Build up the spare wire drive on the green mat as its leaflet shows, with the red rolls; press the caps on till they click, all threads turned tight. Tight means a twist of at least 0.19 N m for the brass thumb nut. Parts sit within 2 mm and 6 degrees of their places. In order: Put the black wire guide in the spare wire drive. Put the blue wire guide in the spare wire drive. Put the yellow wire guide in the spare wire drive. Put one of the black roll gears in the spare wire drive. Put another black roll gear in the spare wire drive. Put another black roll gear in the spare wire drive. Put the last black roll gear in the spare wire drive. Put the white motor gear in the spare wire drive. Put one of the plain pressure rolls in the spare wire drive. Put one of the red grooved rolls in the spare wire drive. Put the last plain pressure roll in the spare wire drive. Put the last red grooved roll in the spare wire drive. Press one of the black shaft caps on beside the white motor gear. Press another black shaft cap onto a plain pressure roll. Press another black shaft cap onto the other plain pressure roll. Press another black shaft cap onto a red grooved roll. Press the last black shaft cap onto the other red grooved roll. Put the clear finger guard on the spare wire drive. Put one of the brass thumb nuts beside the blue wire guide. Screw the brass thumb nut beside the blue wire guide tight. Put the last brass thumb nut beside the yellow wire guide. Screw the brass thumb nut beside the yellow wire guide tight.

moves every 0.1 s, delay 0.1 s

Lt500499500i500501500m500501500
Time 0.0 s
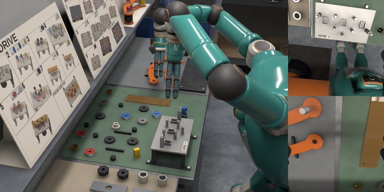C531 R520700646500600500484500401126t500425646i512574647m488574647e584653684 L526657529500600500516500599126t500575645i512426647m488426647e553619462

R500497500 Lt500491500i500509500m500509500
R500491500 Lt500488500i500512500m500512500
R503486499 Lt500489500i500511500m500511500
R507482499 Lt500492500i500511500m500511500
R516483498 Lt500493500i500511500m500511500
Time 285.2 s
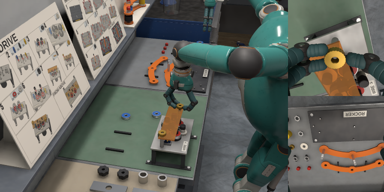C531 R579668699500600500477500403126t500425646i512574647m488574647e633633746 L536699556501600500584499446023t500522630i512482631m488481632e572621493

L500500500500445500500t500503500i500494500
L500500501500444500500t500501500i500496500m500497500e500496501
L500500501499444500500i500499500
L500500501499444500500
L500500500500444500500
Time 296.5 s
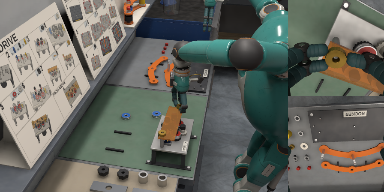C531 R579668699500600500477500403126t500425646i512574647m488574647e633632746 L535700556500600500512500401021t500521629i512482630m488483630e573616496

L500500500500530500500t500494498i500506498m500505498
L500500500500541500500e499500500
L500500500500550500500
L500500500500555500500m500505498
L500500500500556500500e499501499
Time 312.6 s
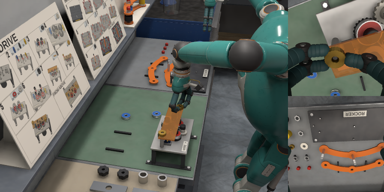C531 R579668699500600500477500403126t500425646i512574647m488574647e633632746 L535700556500600500435500424017t500518629i512484630m488484630e572617495

L501500500500556500500
L501500500500555500500
L501500499500556500500
L501500499500556500500e499500500
L501500499500556500500
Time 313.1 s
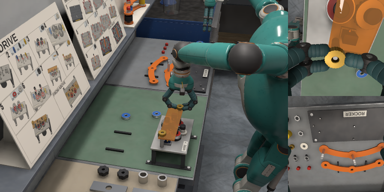C531 R579668699500600500477500403126t500425646i512574647m488574647e633632746 L535700556500600500402500520017t500518629i512484630m488485630e572618495

L501500499500555500500
L500500499500555500500
L500500499500556500500e500500499
L500500499500556500500
L500500499500556500500
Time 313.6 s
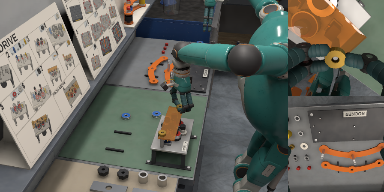C531 R579668699500600500477500403126t500425646i512574647m488574647e633633746 L536700556500600500469500595017t500518629i512484630m488485630e572619495

L500500498500556500500e501501498
L500500498500556500500
L500500499500556500500
L500500498501556500500e501501498
L499500500501553500500
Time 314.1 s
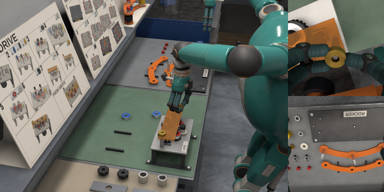C531 R579668699500600500477500403126t500425646i512574647m488574647e633633746 L536700556501600499568500574016t500518629i512483630m488487630e572620494

L498499502501540500500i500513495m500505497
L498499502500527500500
L498499503500521501500t500487493i500516493m500503498
L498498504500519501500
L498498504500519500500
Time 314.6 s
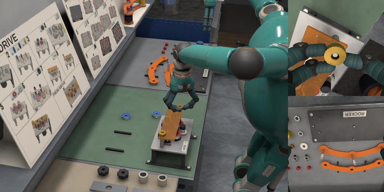C531 R579668699500600500477500403126t500425646i512574647m488574647e632633746 L536701555500600500599500515013t500517628i512481631m488492628e573621493

L498499504500520500500
L499499505501520500500i500518492m500500499e498497503
L500499505500519500500
L500499505500519500500
L500499505500519500500i500519491m500499501
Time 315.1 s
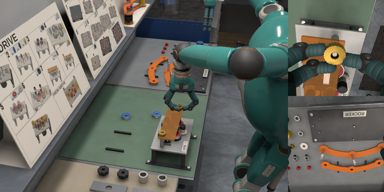C531 R579668699500600500477500403126t500425646i512574647m488574647e633633746 L536701555500600500598500480012t500516629i512481631m488494627e573621493

L500499505500519500500
L500499505500520500500
L501499506500520499500
L502499506500519499500i500520489m500497502
L502499505500519500500
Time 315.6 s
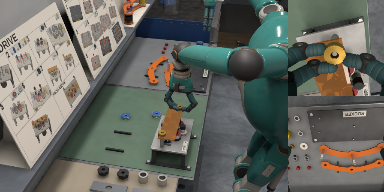C531 R579668699500600500477500403126t500425646i512574647m488574647e633633746 L535701555500600500585500447011t500516628i512480632m488495627e572622493

L502499505500520500500
L503499505500520500500
L504499505500518500500e498497503
L504499504500512500500m500496503
hold
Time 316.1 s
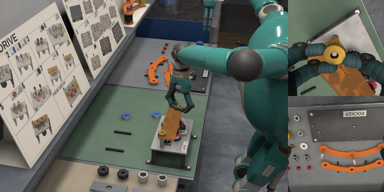C531 R579668699500600500477500403126t500425646i512574647m488574647e633633746 L535700555500600500562500422011t500516628i512480632m488495628e572622493

hold
L501499501500500500500
hold
hold
Li500521488m500498501
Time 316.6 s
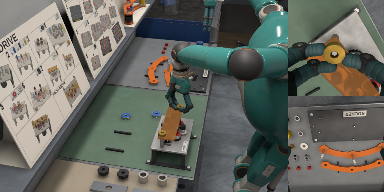C531 R579668699500600500477500403126t500425646i512574647m488574647e633633746 L534700555500600501560501420012t500516628i512480632m488493629e573622493

L500500500
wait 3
Lt500490494i500517491
L502500501t500495497i500510495
L504499503t500501500i500501500
L504499504500501499500t500502500i500499500m500498500
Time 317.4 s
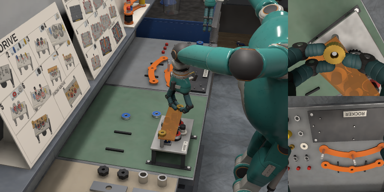C531 R579668699500600500477500403126t500425646i512574647m488574647e633633746 L535700555500600500560501420013t500516628i512480632m488492630e573622493

Lt500503500i500498500m500497500
L504500503t500503500i500497500m500495500
Lt500508501i500492499m500488500
Lt500508501i500492499m500481501
Li500496499m500480501
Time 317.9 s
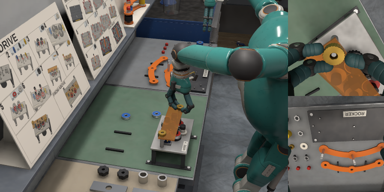C531 R579668699500600500477500403126t500425646i512574647m488574647e632633746 L535700555500600500559500420023t500521629i512475632m488487629e572622493

Li500501499m500487500
Li500503499m500498500
Lm500503500
Lm500504500
L500496500i500501500
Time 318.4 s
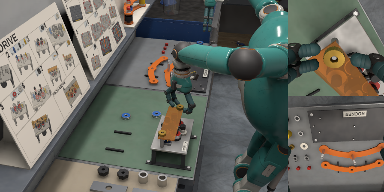C531 R579668699500600500477500403126t500425646i512574647m488574647e633633746 L536700556501600500559500419038t500527629i512473631m488471630e572622493

L500491500
L500483501
L501474503
L502469509
L504471516
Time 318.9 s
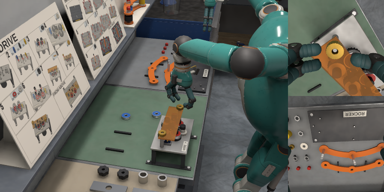C531 R579668699500600500477500403126t500425646i512574647m488574647e633633746 L536693556500600500559500419037t500527630i512474630m488473630e574620493

L506474523
L507477528e488485517
L506482525
L504489516
L502495508
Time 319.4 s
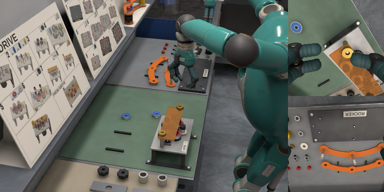C531 R579668699500600500477500403126t500425646i512574647m488574647e633633746 L539679568500600500559500419037t500527630i512474630m488473630e569614500

L501498503
hold
hold
hold
hold
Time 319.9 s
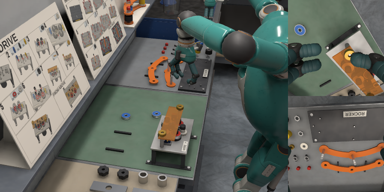C531 R579668699500600500477500403126t500425646i512574647m488574647e633633746 L539678571500600500559500419037t500527630i512474630m488473630e568613501

hold
hold
hold
hold
hold
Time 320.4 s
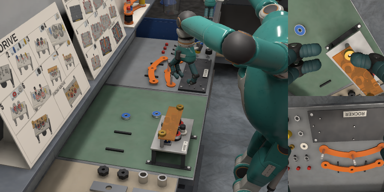C531 R579668699500600500477500403126t500425646i512574647m488574647e633633746 L539678571500600500559500419037t500527630i512474630m488473630e568613501

done
